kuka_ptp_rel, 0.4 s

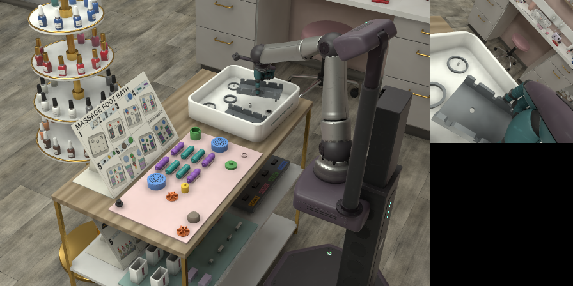R joints 50 24 32 95 -55 52 83, 506 -291 123, 0 1 -100, 27 -96 -1, 55, tips 15 -1 125, 15 93 127, 6 45 62, -10 43 56, -22 41 51. Torso joints 549. Base. Camera -449 1700 1474, 41 -69 -60, -86 -51 0

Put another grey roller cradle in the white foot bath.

PTP_REL {A1 -2.43, A2 7.50, A3 -5.16, A4 -5.49, A5 -2.14, A6 3.68, A7 9.75}
GRIP(40.3)
